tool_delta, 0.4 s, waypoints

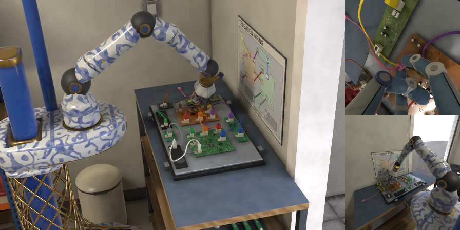R 67 979 1871, -11 84 54, 15 55 -82, 18, tips 0 28 102, 11 0 147, -12 4 148. Base. Camera 1053, -3 49 87, 100 6 0

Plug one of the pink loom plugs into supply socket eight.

R500502503500500500486t500500500i488501496m513496493 B500500500
